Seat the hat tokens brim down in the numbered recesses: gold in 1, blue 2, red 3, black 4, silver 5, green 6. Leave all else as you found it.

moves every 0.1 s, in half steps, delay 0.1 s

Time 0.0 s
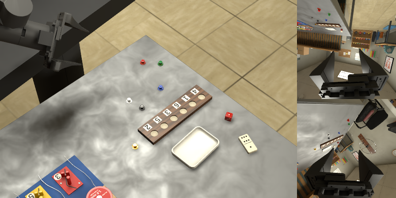C551 R462706452590543511522437574075 L515701510543545422581519555075

hold
R504498495499500502500
R521494474492504510500
R548488440481506520500
R575484399467508534500
R588492367460506546500
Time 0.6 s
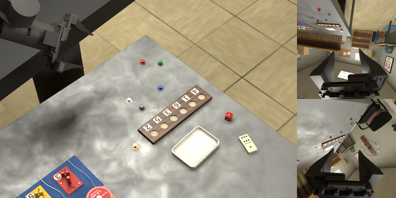C551 R466705447587550507527442577075 L515701510543545422581519555075

R586510351455502557500
R570530349457498564500
R547544368464494563500
R524546398475492552500
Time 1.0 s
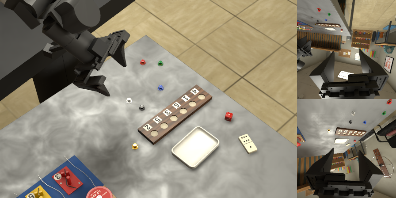C551 R483705421566574487541479589075 L515701510543545422581519555075

R508536437486494535500
R501520470494498519500
hold
R501504492
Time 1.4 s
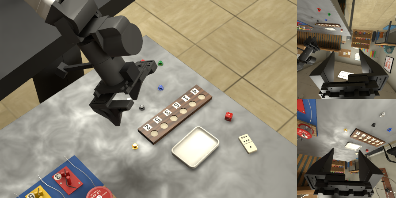C551 R487711407547586479540501592075 L515701510543545422581519555075

R500504494
R500508496499500502460
R503522497499500502460
R509544495501500503460
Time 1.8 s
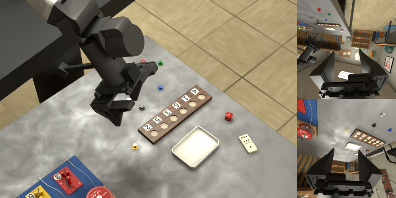C551 R487711407546586479540501591062 L515701510543545422581519555075

R510570487501500503473
R512588486
R510592487500500504500
R506584490
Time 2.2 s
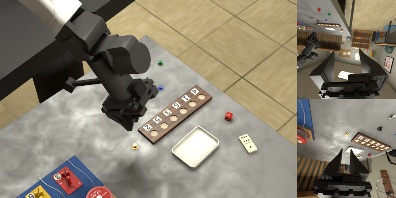C551 R490722405546586479541501591024 L515701510543545422581519555075

R500566494
R499548497501500503500
R496532498
hold
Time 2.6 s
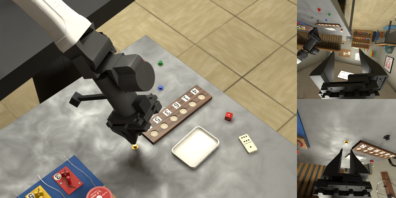C551 R492732404546586479541501591024 L515701510543545422581519555075

hold
hold
R492524499500500504500
R492530499500502504500
R490532498
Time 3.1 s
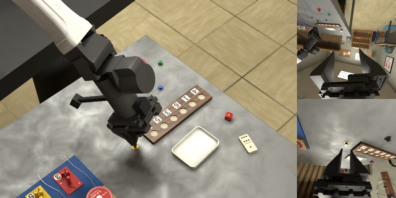C551 R492733404546586479541501591024 L515701510543545422581519555075

R492528499
R494522500
R494520498
hold
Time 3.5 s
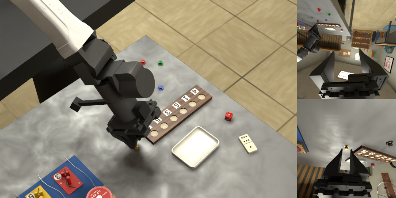C551 R491736404545587478541501591024 L515701510543545422581519555075

hold
hold
R498508499499500502483
R500502500500500500500
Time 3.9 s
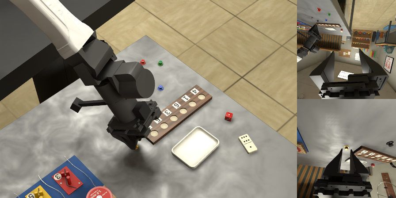C551 R492736404546586478541501591022 L515701510543545422581519555075

R499500497
hold
hold
R503476497499500497497
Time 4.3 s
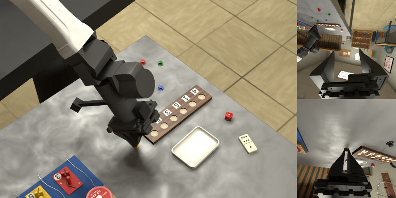C551 R492736404546586478541501591008 L515701510543545422581519555075

R509454499
R524440514499494497500
R543438528500488496500
R565458548499484497500
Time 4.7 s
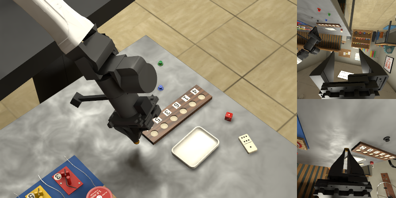C551 R493731406545587480539501592008 L515701510543545422581519555075

R580482563498482499500
R589502573499480502500
R588514577501480503500
R582516574502480505500
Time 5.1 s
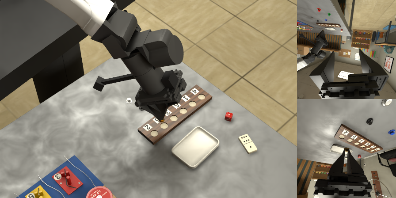C551 R511726419549586486525501597008 L515701510543545422581519555075

R577518570502482505500
R565520563501484503500
R552526553501486503500
R534528538501488503500
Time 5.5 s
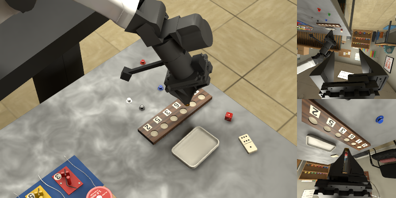C551 R523728430550586491516501599008 L515701510543545422581519555075

R523528522500492500500
R510520513500494500500
hold
hold
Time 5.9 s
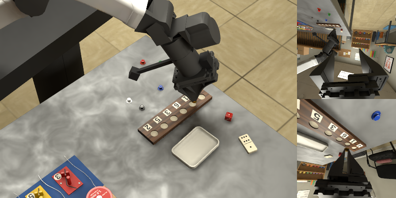C551 R527731433550586493512501599008 L515701510543545422581519555075

R500522504502498501500
R498530504503498503500
R496534505
R496530505
R498524506
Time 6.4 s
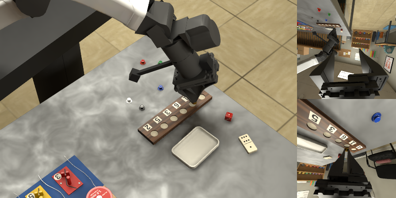C551 R526733434550586494511500599008 L515701510543545422581519555075

R497522503
hold
hold
R499510502502500501516
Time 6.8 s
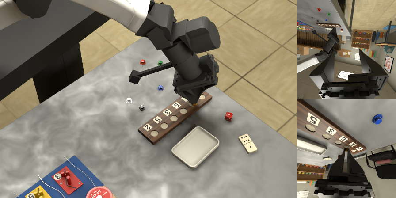C551 R527734434550586494511501599008 L515701510543545422581519555075

R503502499500500500500
R504502502
R504498500
R507476499499500497500
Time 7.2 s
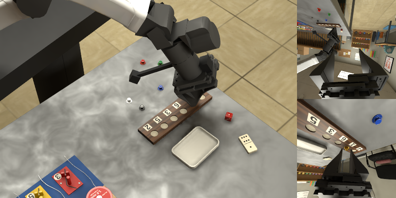C551 R527734434550586494511501599024 L515701510543545422581519555075

R504456502500500496500
R482454517499496497500
R460454534499494497500
R438462551499492497500
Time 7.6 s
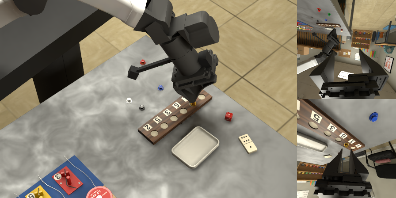C551 R525730436550586494510501599024 L515701510543545422581519555075

R429474558500492496500
R431494552500492496500
R440512541499494497500
R457530526500496500500
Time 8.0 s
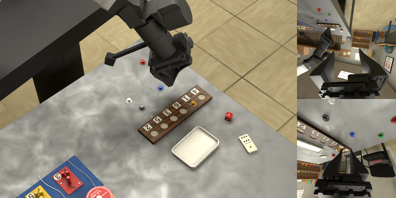C551 R512728445551586497504501600024 L515701510543545422581519555075

R470540516500496504500
R485526509
hold
R498506504500498500500
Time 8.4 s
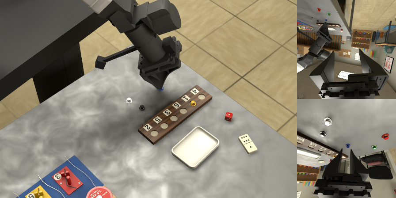C551 R507733448550587498503501600024 L515701510543545422581519555075

R496508505
R496510505
R498516506504498502500
R499524508
R498528510504498502500
R496528505
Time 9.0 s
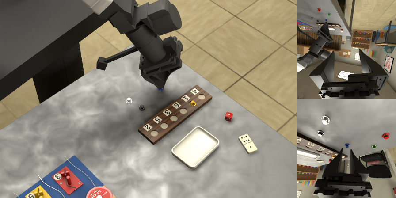C551 R507734448551586500502499600024 L515701510543545422581519555075

R494524504
R493520501
R494518504
hold
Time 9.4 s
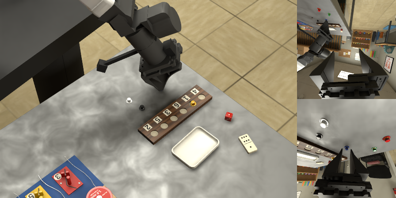C551 R507736448551586500502499600024 L515701510543545422581519555075

hold
hold
R499506502502500501484
R500502500500500500500
R502502501
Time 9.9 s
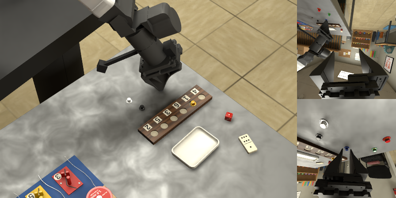C551 R507736448551586500502499600011 L515701510543545422581519555075

R501502498500500500497
hold
hold
R504476500499500497500
R507452492500502496500
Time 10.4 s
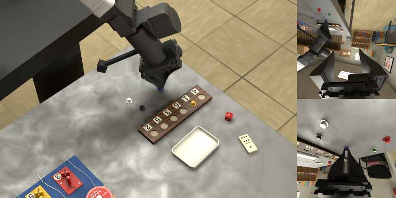C551 R507736448551586500502499600008 L515701510543545422581519555075

R503436471500508496500
R499434448500514496500
R494456418499520497500
R492482397498524499500
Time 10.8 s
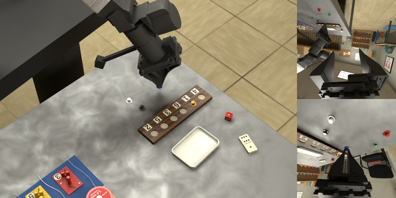C551 R506730444550587498506499600008 L515701510543545422581519555075

R488492385498524499500
R488498385498522499500
R490510397497520501500
R489526416499518502500
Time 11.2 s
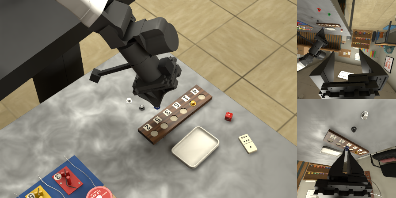C551 R504727423550586489522500598008 L515701510543545422581519555075

R485536446500514504500
R485536472500510504500
R492526488
hold
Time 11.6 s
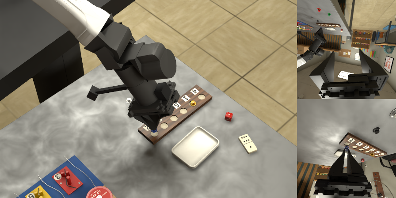C551 R502731412548586484531501595008 L515701510543545422581519555075

hold
hold
R492522503503500503500
R493530508506498502500
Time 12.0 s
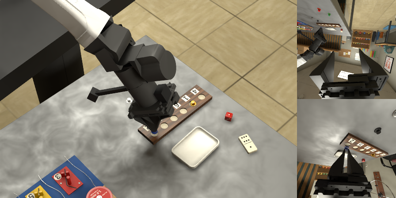C551 R503732411548586483531501595008 L515701510543545422581519555075

R494530509
R496526505
R496520500
R496522500
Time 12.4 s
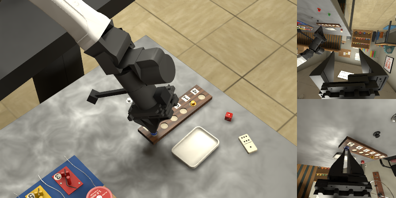C551 R502734412548586485530499595008 L515701510543545422581519555075

hold
R493518501
hold
hold
R497508501501500503516
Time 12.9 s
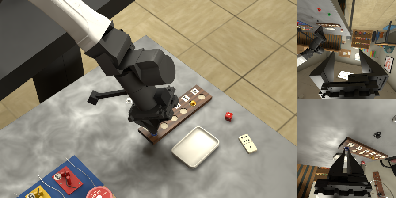C551 R502735412548586485530499595008 L515701510543545422581519555075

R500500500500500500500
hold
R501496498
R503476497499500497500
R504456502
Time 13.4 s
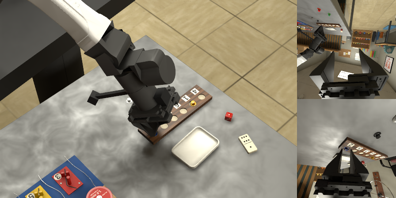C551 R502735412548586485530499595024 L515701510543545422581519555075

R502446527500492496500
R500448554500484496500
R498456585498478495500
R494472605497476497500
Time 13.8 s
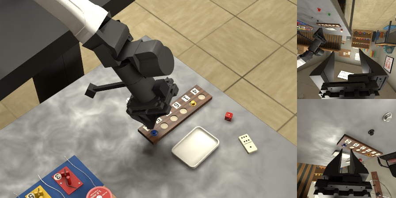C551 R502729417549586487526499596024 L515701510543545422581519555075

R487488613496474498500
R484496614498474499500
R485498612498476499500
R489496612499476497500
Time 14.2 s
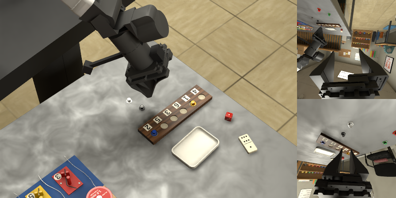C551 R500727438551586495510500600024 L515701510543545422581519555075

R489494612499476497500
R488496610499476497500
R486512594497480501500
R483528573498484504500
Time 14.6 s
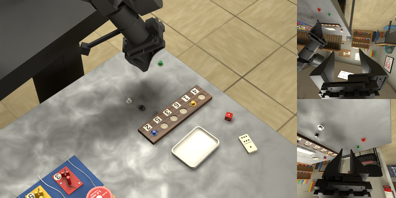C551 R497727460551586504492500600024 L515701510543545422581519555075

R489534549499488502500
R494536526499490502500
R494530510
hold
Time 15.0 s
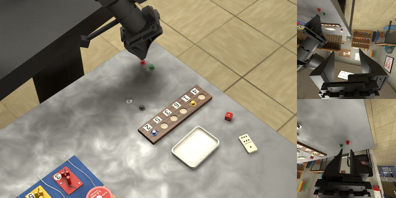C551 R496731470551586508483501599024 L515701510543545422581519555075

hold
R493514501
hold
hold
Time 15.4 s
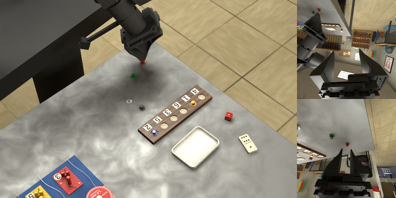C551 R495732471550586508482501598024 L515701510543545422581519555075

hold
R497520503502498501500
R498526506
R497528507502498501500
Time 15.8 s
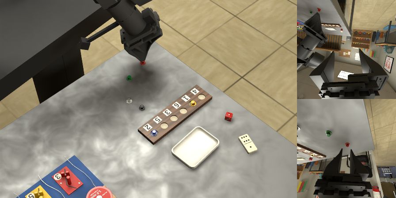C551 R496733471550586509483500598024 L515701510543545422581519555075

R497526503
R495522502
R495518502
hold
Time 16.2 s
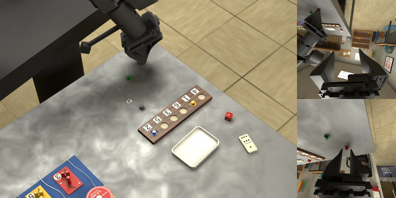C551 R496736471551586509482500598024 L515701510543545422581519555075

hold
R498512504
R500510504502498501500
R501508503
hold
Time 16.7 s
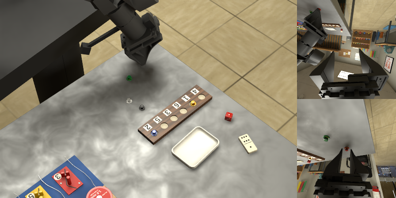C551 R496736471551586509482500598024 L515701510543545422581519555075

R498508504500500500500
R499508502
hold
hold
R499504502500500500484
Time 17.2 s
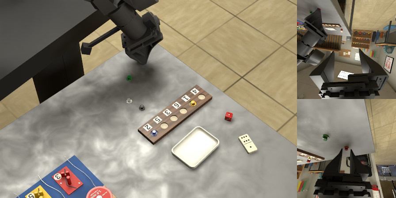C551 R496736472552585510482500598024 L515701510543545422581519555075

R500500500
R501500498
R500500500500500500497
hold
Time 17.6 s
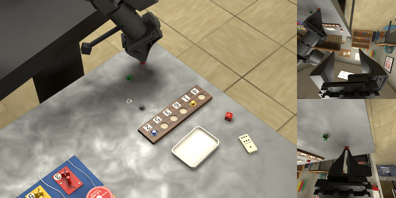C551 R496736471552585510482500598008 L515701510543545422581519555075

hold
R504478502501500498500
R508456497500502496500
R515442480500508496500
R521440459500512496500
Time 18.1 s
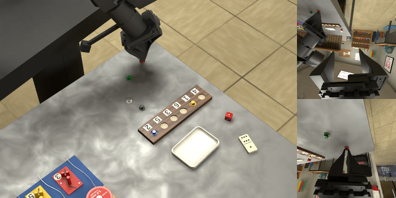C551 R496733471552585509483500599008 L515701510543545422581519555075

R530460432501516498500
R534484410500520500500
R538496401500520500500
R537504398499520502500
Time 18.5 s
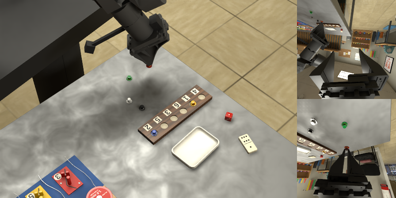C551 R502727457553585503494500600008 L515701510543545422581519555075

R536508396498520504500
R535510393498520504500
R531512396500520504500
R526512405501520503500
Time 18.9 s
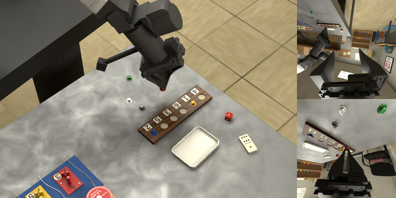C551 R509727437553585495508501600008 L515701510543545422581519555075

R523518421499518502500
R518524440499514502500
R509530461501512503500
R504532480501508503500
